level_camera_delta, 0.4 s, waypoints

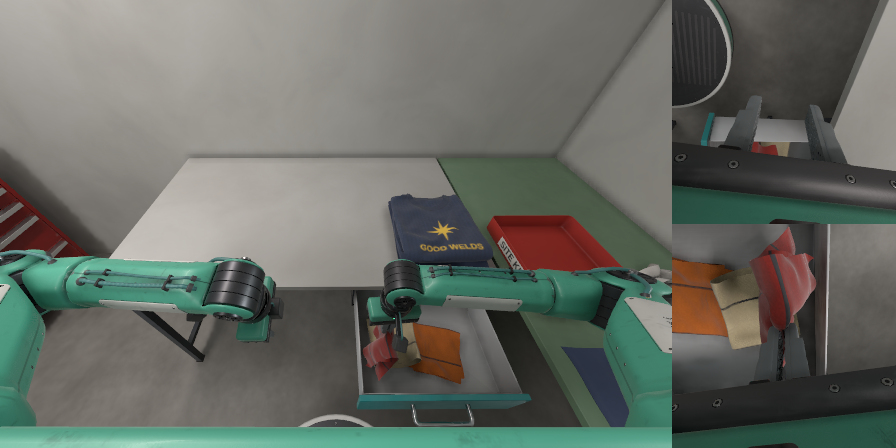R 128 629 255, 0 100 -1, -100 -1 -8, 4. L -145 533 232, 2 98 20, -1 -20 98, 44. Base. Head 0 45. Camera 1470, 0 71 71, 100 0 0

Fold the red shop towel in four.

R501500500500500501502 L500500500500500501500 B500500500 E500500
